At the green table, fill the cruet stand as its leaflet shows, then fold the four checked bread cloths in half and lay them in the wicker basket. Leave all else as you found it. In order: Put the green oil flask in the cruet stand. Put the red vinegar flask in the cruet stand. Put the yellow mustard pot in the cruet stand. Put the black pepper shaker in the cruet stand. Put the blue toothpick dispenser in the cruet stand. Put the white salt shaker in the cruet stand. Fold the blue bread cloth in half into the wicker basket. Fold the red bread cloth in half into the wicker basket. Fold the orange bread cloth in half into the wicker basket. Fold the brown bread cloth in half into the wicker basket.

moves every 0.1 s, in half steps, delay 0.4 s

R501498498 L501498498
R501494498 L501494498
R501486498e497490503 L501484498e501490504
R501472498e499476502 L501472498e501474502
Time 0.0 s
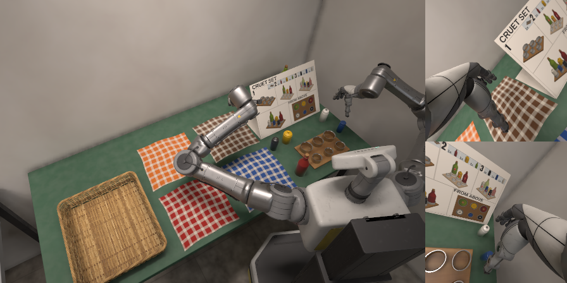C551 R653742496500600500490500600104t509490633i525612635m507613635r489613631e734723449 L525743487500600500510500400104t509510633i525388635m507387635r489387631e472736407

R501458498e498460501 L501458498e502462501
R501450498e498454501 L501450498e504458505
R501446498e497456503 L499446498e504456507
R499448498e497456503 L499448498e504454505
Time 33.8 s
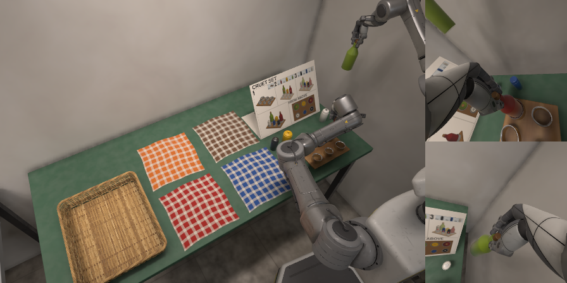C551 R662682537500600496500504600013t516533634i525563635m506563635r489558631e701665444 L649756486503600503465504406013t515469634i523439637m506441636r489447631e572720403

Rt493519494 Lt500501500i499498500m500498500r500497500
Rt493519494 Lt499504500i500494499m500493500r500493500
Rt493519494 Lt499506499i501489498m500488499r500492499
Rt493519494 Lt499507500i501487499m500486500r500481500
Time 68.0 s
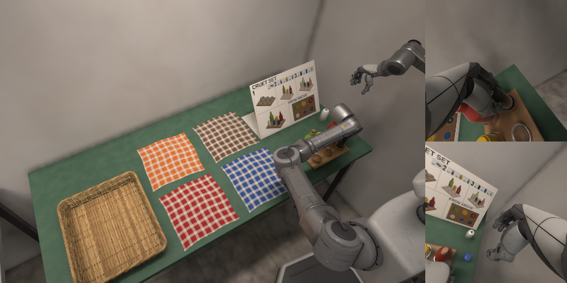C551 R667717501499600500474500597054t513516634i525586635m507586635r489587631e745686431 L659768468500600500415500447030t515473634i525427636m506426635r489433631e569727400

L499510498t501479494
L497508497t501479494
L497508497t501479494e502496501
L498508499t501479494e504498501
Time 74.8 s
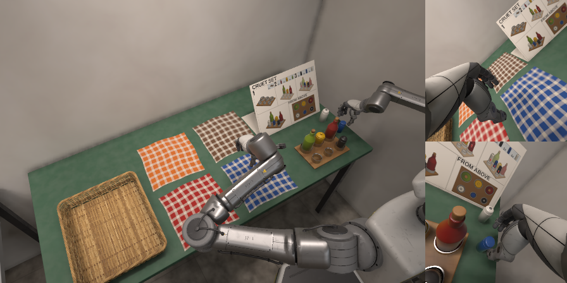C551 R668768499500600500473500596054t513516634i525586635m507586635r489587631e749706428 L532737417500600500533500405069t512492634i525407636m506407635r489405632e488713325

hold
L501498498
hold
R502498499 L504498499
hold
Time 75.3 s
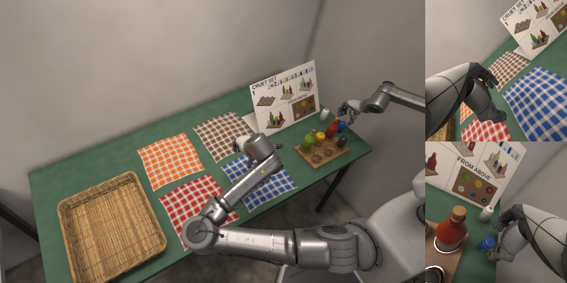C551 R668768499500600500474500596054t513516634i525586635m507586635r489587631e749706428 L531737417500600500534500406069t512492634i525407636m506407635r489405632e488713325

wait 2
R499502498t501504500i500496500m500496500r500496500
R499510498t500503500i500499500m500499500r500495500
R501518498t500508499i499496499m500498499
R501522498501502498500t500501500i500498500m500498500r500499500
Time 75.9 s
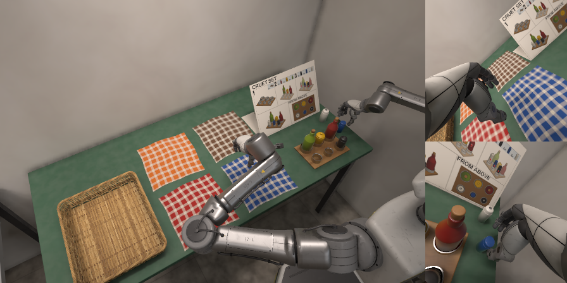C551 R668768499500600500474500596054t513516634i525586635m507586635r489587631e749706428 L531737417500600500534500406069t512492634i525407636m506407635r489405632e488713325

R501526498t500503500i500497500m500498500r500499500
R501528498t500508499i500495500m500496500
R502524499t500499500i500499500m500499500
R501518498i500501500
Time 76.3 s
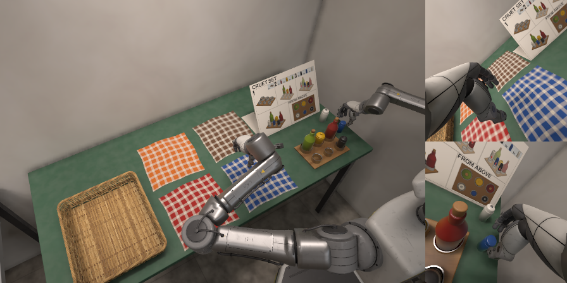C551 R668772499500600500474500597045t514522634i525582635m507584635r489582631e748708428 L531737417500600500534500406069t512492634i525407636m506407635r489405632e488713325

R501514498t499495501
R499510498
R499504498
hold
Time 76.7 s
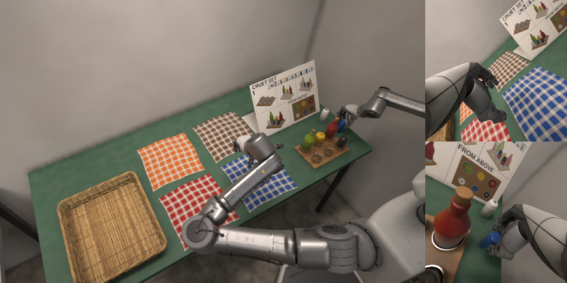C551 R668777499501600500474500597042t514522634i525580635m507581635r489582632e748710428 L531737417500600500534500406069t512492634i525407636m506407635r489405632e488713325

Rt500503500i500499500m500499500r500498500
Rt501506500i500495500m500495500r500494500
Rt501509500i500492500m500492500r500491500
Rt502511500i500489500m500489500r500489500
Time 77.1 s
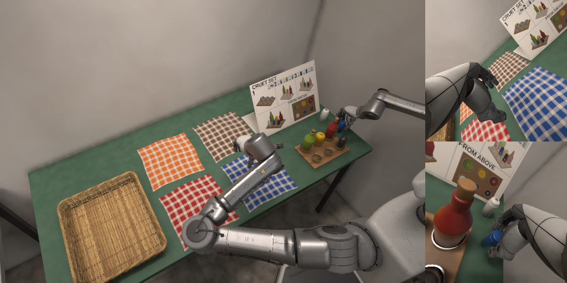C551 R668779499501600500474500597045t514520634i525581635m507581635r489582631e748711428 L531737417500600500534500406069t512492634i525407636m506407635r489405632e488713325

Rt502511500i500489500m500489500r500489500
Rt500502499i500499500m499500500r500496500
Rt500508497i499498498m500502499
Rt501515495i499495497m500500498
Rt501516495i499492497m500497498
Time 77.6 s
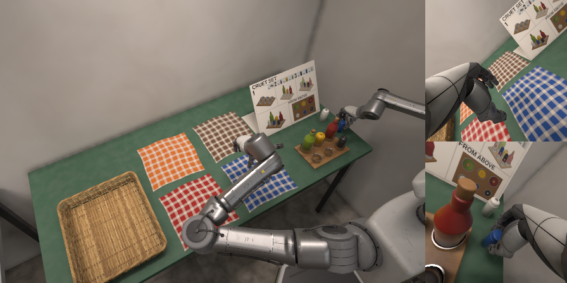C551 R668779499501600500474500597027t515529635i525573636m507572635r489571632e748711428 L531737417500600500534500406069t512492634i525407636m506407635r489405632e488713325

Rt501514497i499489498m500495499
Rt500513497r500499500
Rt500513497
Rt501514496
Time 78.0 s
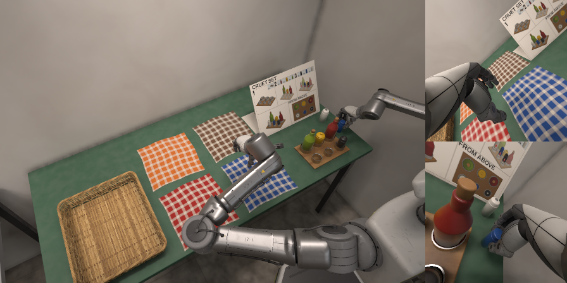C551 R668779499501600500474500597025t516532633i525574635m506573635r489569632e748711428 L531737417500600500534500406069t512492634i525407636m506407635r489405632e488713325

R501496498t501515496
R499488498t501515496
R499478498t501515496
R499468498t501514496i498489497
R501458498t501514496
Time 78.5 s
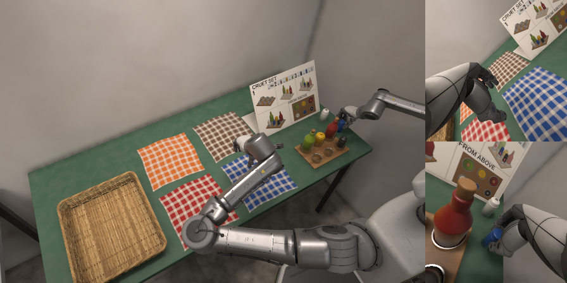C551 R668779499501600500474500597025t515531634i525573636m506572635r489568632e748711428 L531737417500600500534500406069t512492634i525407636m506407635r489405632e488713325

R499446496t501514496
R499436496t501514496i499489497
R499428496t500514496
R499426498t500514496
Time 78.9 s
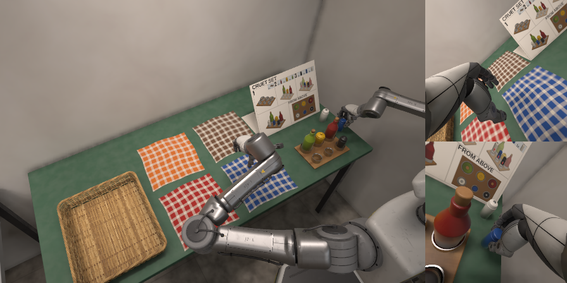C551 R668774499501600501474500597025t515532634i525573636m506572635r489568632e748708428 L531737417500600500534500406069t512492634i525407636m506407635r489405632e488713325

R501424498498500501500t500514496
R501424496t500514496
R499422496t500514496
R498422494t500514496
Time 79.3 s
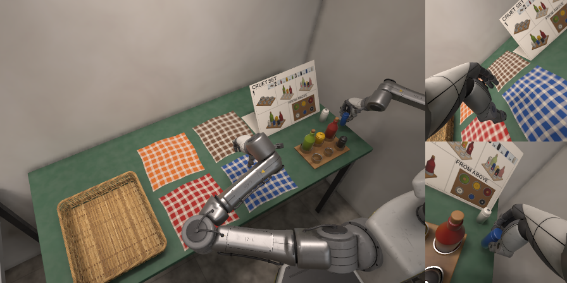C551 R668761499501600501474500597025t515531634i525573635m506572635r489568632e749702428 L531737417500600500534500406069t512492634i525407636m506407635r489405632e488713325

R494426485t500514496
R485432477t500514496
R477444463501500502500t500514496
R469462449t500514496
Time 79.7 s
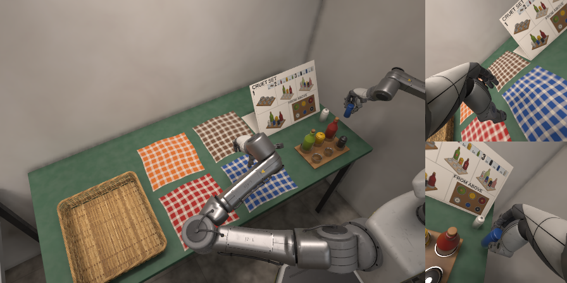C551 R668745499500600500474500597025t515531634i525573635m506572635r489568632e750695428 L531737417500600500534500406069t512492634i525407636m506407635r489405632e488713325

R462480438t500514496
R459492437t500514496
R459496435t500514496
R461498434t500514496
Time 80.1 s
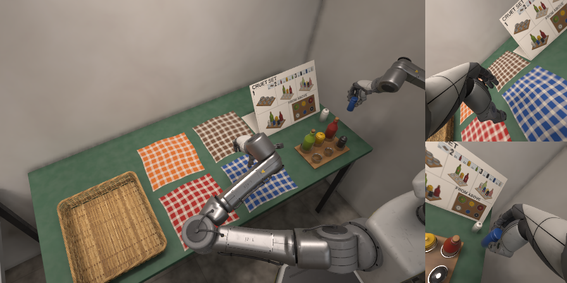C551 R665732493499600500474500597025t515531634i525573635m506572635r489568632e749690428 L531737417500600500534500406069t512492634i525407636m506407635r489405632e488713325

R461498434t500514496
R459498435t500514496
R459504437t500514496
R462514438t500514496
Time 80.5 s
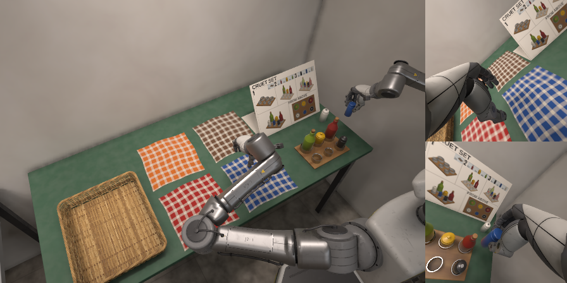C551 R656731479499600501475499597025t515531634i525573635m506572635r489568632e747689430 L531737417500600500534500406069t512492634i525407636m506407635r489405632e488713325

R466528445t500514496
R470544454t500514496
R481560470t500514496e479542514 Le501502504
R491568484t500514496
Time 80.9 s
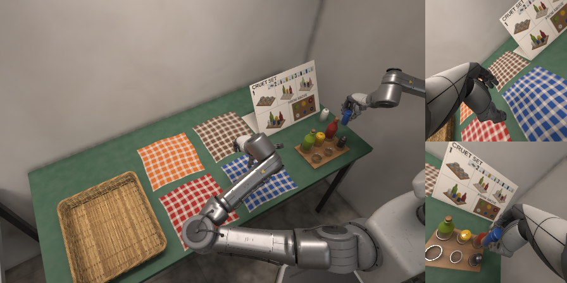C551 R648732466499600500475499597025t515531634i525573635m506572635r489568632e741690434 L531737417500600500534500406069t512492634i525407636m506407635r489405632e488713325

R496570493t500514496
R499566498t500514496 L501498498
R500560500t500514496
R500554500t500514496
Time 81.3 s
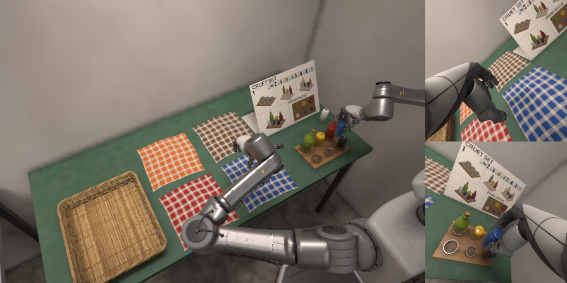C551 R642742458500600500475500597025t515531634i525573635m506572635r489568632e737697437 L531737417500600500534500406069t512492634i525407636m506407635r489405632e488713325

R502546499t500514496
R501540498t499514496
R501534498t499514496
R499528498500500500500t499514496
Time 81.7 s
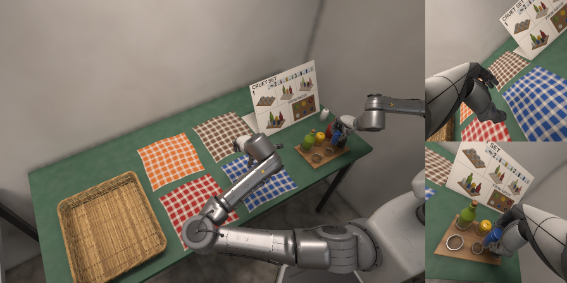C551 R642756458500600500474500597025t515531634i525573635m506572635r489568632e737704436 L531737417500600500534500406069t512492634i525407636m506407635r489405632e488713325

R500518500t499514496
R502512499t499514496
R502506499t499514496
R501502498t499514496
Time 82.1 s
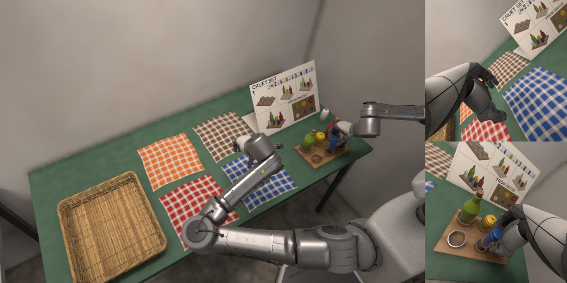C551 R642765458500600500474500597025t515531634i525573635m506572635r489568632e736708436 L531737417500600500534500406069t512492634i525407636m506407635r489405632e488713325

Rt499514496
Rt499514496
Rt499514496
Rt499514496
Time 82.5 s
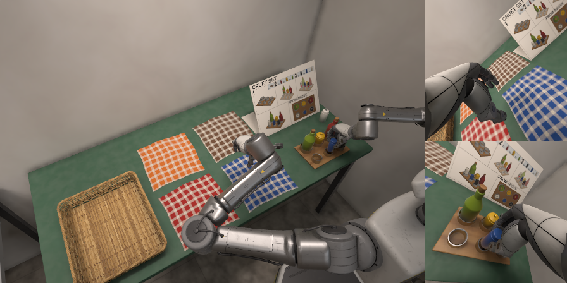C551 R642768458500600500474500597025t515531634i525573635m506572635r489568632e736710436 L531737417500600500534500406069t512492634i525407636m506407635r489405632e488713325

R504500499502500501500t499514496
R504504499503500503500t499514496
R504506499503500503500t499514496
R503508497t499514496
R501510498501500502500t499514496
R501510498t499514496
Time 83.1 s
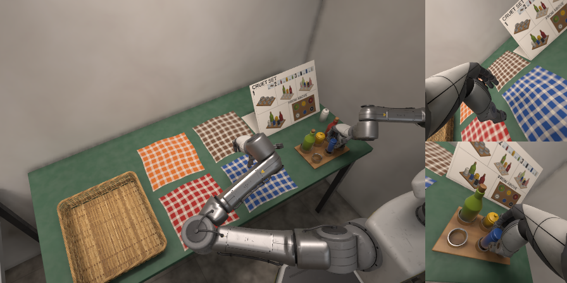C551 R642768458499600501474499597025t515531634i525573635m506572635r489568632e737710435 L531737417500600500534500406069t512492634i525407636m506407635r489405632e488713325

R501508498t499514496
R501508498t499514496
R499508498t499514496
R499510498t499514496
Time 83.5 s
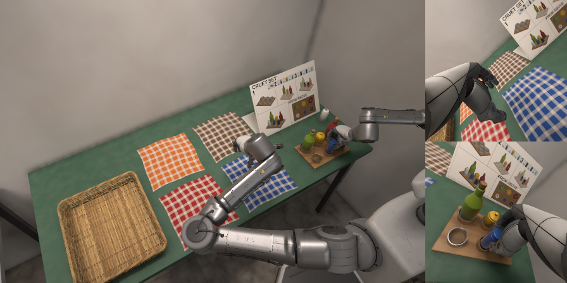C551 R642770458497600501474498597025t515531634i525573635m506572635r489568632e738711435 L531737417500600500534500406069t512492634i525407636m506407635r489405632e488713325

R502510499t499513496
R502508499t499513496
R501508498t499514496
R499508498t499514496
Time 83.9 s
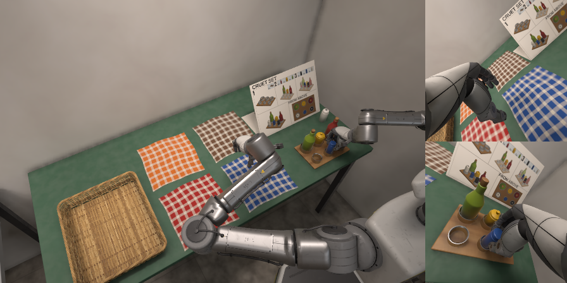C551 R642773458497600501474498597025t515531634i525573635m506572635r489568632e738713435 L531737417500600500534500406069t512492634i525407636m506407635r489405632e488713325

R501508498t499514496
R501506498t499514496
R501504498t499514496m500496498
Rt499514496
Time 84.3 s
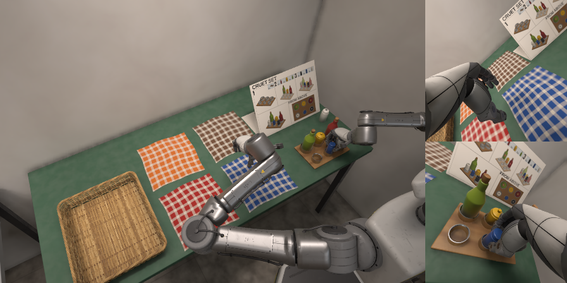C551 R642775458497600501474498597025t515531634i525573635m506572635r489568632e738714434 L531737417500600500534500406069t512492634i525407636m506407635r489405632e488713325

Rt499514496
Rt499514496m500496499
Rt499514496
Rt499510497i499492498m500497499
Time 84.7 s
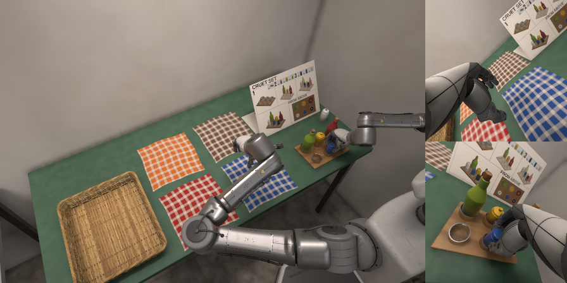C551 R642776458497600501474498597025t515531634i525572635m506572635r489568632e738714434 L531737417500600500534500406069t512492634i525407636m506407635r489405632e488713325

Rt500504499i500497499m500499499
Rt500499500i500501500m500501500
Rr500501500
Ri500501500m500501500r500502500
Rt500499500i500501500m500501500
Rt500497500i500503500m500503500r500504500
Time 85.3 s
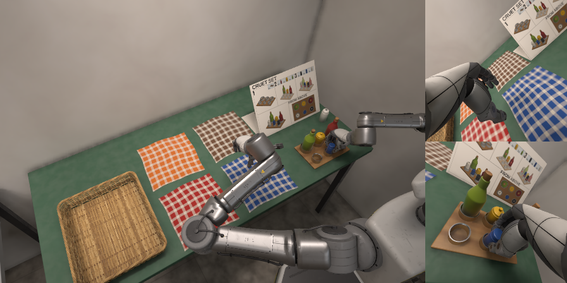C551 R642776458497600501474498597028t515529634i525574635m506572635r489568632e738714434 L531737417500600500534500406069t512492634i525407636m506407635r489405632e488713325

Rt499492500i500507500m500507500r500508500
Rt499492500r500511500
Rt499495500m500505501
Ri499501500
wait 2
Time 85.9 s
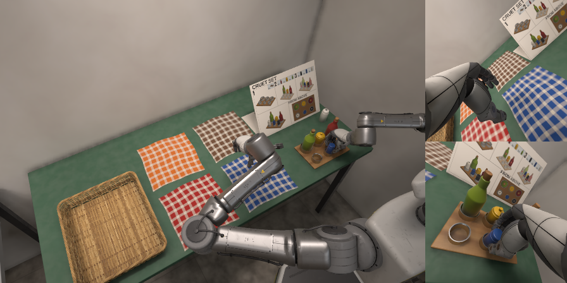C551 R642776458497600501474498597037t514524634i525579635m507577635r489574632e738714434 L531737417500600500534500406069t512492634i525407636m506407635r489405632e488713325

hold
R501484498
R501468498
R499452498
R499438498
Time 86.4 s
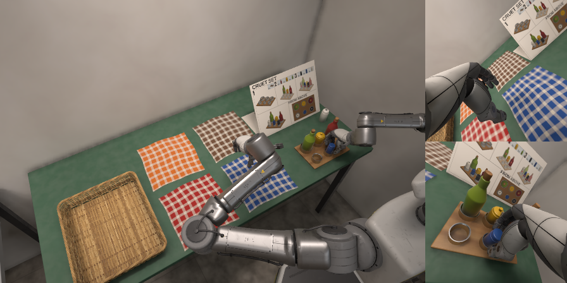C551 R642776458497600501474498597044t514521634i525581635m507581636r489581632e738714434 L531737417500600500534500406069t512492634i525407636m506407635r489405632e488713325

R501426498
R501420498
R501416498
R500416500t500498500i500501500m500501500r500502500
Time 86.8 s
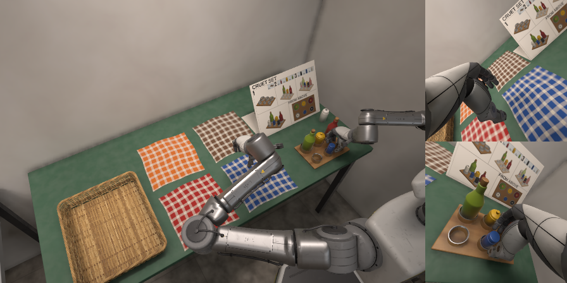C551 R642769458497600501474498597043t514521634i524581635m507581636r489581632e738709435 L531737417500600500534500406069t512492634i525407636m506407635r489405632e488713325

R500418508t499495500i500505500m500505500r500505500
R504424520t499492500i500508500m500508500r500508500
R508440542500502500500
R511462561499506498500
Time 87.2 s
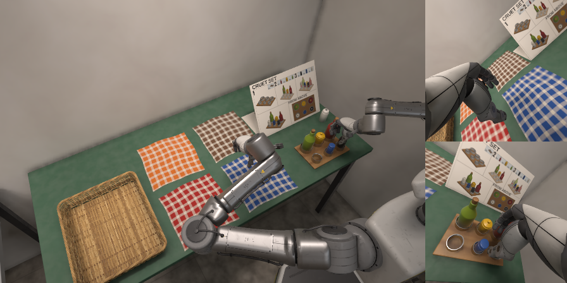C551 R642752458497600502474498597043t514521634i524581635m507581636r489581632e738700436 L531737417500600500534500406069t512492634i525407636m506407635r489405632e488713325

R513482575499508498500
R512494580500508500500
R512498580500506500500
R512500580500506500500
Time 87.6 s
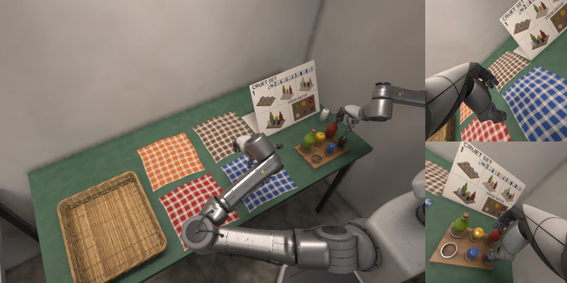C551 R643738464498600501475498597058t513514634i524588635m507588636r489589632e738693436 L531737417500600500534500406069t512492634i525407636m506407635r489405632e488713325

R512500580502506499500
R512500580502506499500
R512498580502508499500
R512500580502508499500
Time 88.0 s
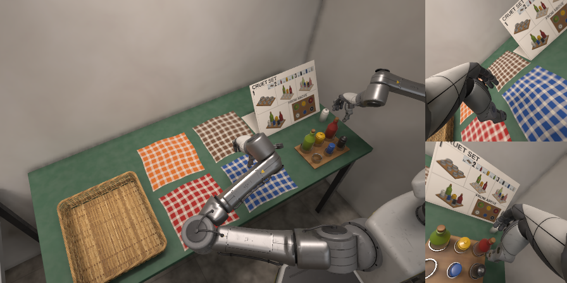C551 R645737482498600500481500598059t512513634i524589635m507589636r489589632e736694437 L531737417500600500534500406069t512492634i525407636m506407635r489405632e488713325

R514502579502508499500
R512506578502506499500e465514516
R510520572502506499500e463522517 Le501496504
R509538562501506498500e463528515
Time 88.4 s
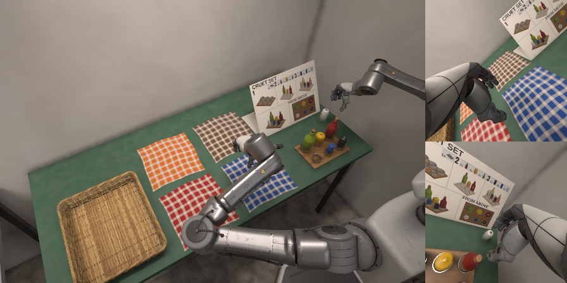C551 R647737499499600500486500599059t512513634i524589635m507589636r489589632e732694439 L531737417500600500534500406069t512492634i525407636m506407635r489405632e488713325

R508558542
R504574522
R502576508
R502570499
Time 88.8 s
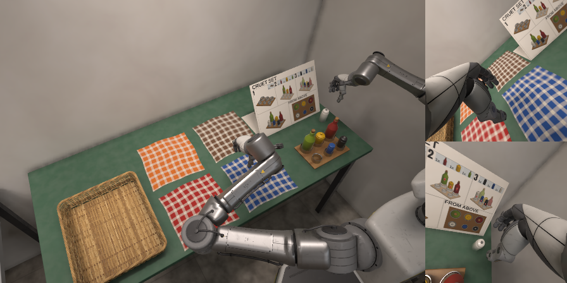C551 R650740515500600499490501600059t512513634i524589635m507589636r489589632e725698442 L531737417500600500534500406069t512492634i525407636m506407635r489405632e488713325

R501562498
R499550496
R501536498
R501524498
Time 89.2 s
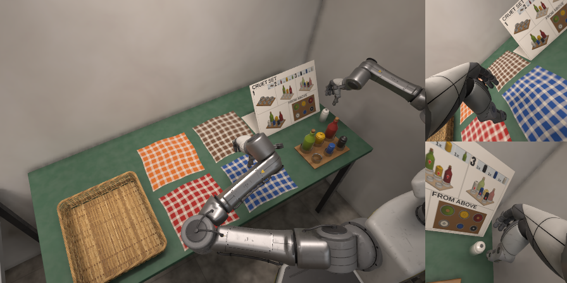C551 R650755520501600499491501600059t512513634i524589635m507589636r489589632e723705442 L531737417500600500534500406069t512492634i525407636m506407635r489405632e488713325

R501512498
hold
hold
R501502498t500503500i500498500m500498500r500498500
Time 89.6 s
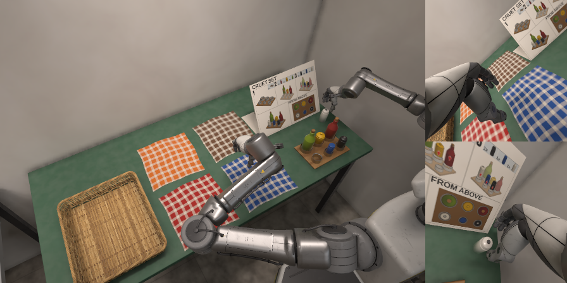C551 R650765520500600500491500600059t512513634i524589635m507589636r489589632e723709442 L531737417500600500534500406069t512492634i525407636m506407635r489405632e488713325

R501508498t500502500i500499500m500499500r500496500
R499514498t501508500i500496500m500498500
R499518496t500501500i500499500m500498500r500499500
R499522496501500502500t500503500i500498500r500499500
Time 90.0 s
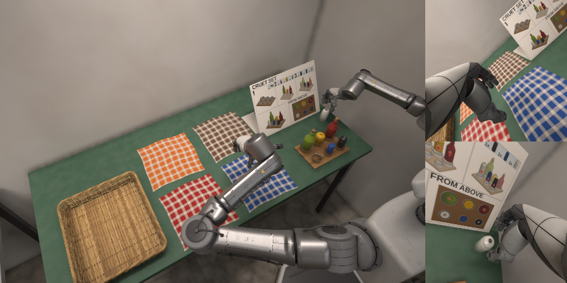C551 R650766520500600500491500600059t513513634i524589635m507589636r489589632e723709442 L531737417500600500534500406069t512492634i525407636m506407635r489405632e488713325

R499522496t500499500i500499500m500498500
R501522496
R501522496t500499500
R501518496
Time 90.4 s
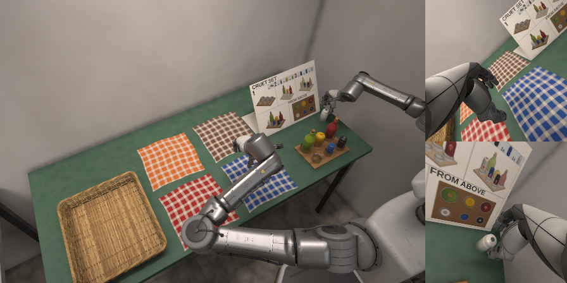C551 R650770520500600500491500600052t513518634i524586635m507586636r489586632e723711442 L531737417500600500534500406069t512492634i525407636m506407635r489405632e488713325

R501514498
R501510498
R499506498
R499502498
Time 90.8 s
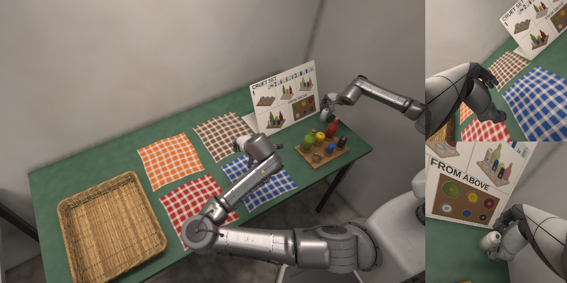C551 R650775519500600500491500600052t513517634i524585635m507585636r489585632e723714441 L531737417500600500534500406069t512492634i525407636m506407635r489405632e488713325

hold
Rt500501500i500498500m500498500r500498500
Rt501505500i500495500m500494500r500494500
Rt501508500i500492500m500491500r500491500
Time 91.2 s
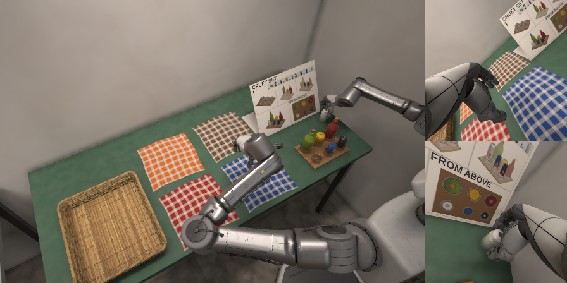C551 R650777519500600500491500600052t513517634i524585635m507585636r489585632e722714441 L531737417500600500534500406069t512492634i525407636m506407635r489405632e488713325

Rt502511500i500490500m500489500r500489500
Rt502510500i500489500m500489500
Rt501508500i500495500m500494499r500494500
Rt500500499i500499500m500498499r500495500
Rt501509498i500497499m500497498
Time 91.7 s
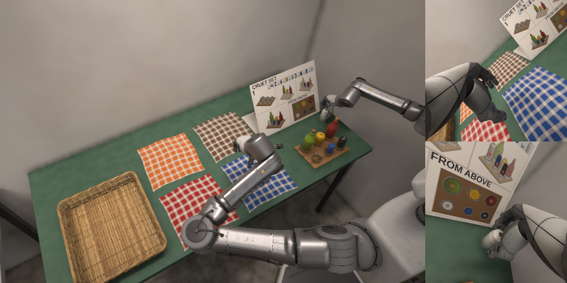C551 R650777519500600500491500600040t514522634i524579635m507578636r489578632e722714441 L531737417500600500534500406069t512492634i525407636m506407635r489405632e488713325

Rt501517496i499492498m500494498
Rt502523494i499489497m500492497
Rt502521494
Rt502522494i499487497m500490497r500498500
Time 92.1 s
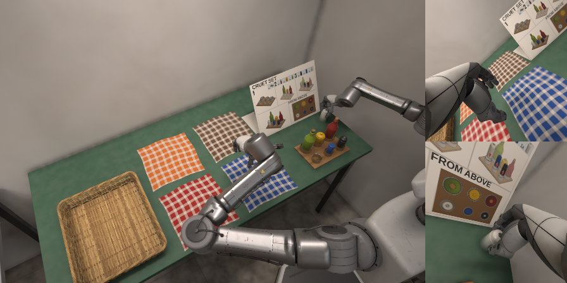C551 R650777519500600500491500600033t514525634i525574636m507574636r489570632e722714441 L531737417500600500534500406069t512492634i525407636m506407635r489405632e488713325

Rt502521494
Rt502521494
Rt502521494
R501496498t502521494m499490497
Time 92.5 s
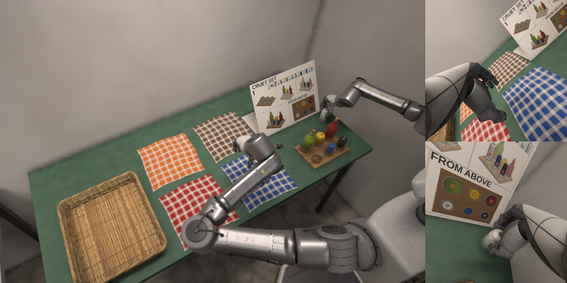C551 R650777519500600500491500600030t515527634i525573636m507574636r489568632e722714441 L531737417500600500534500406069t512492634i525407636m506407635r489405632e488713325

R501488498t502521494
R501478498t502521494
R499464498t502521494
R499450498500502500500t502521494
R499438498t502521494
R501430498t502521494
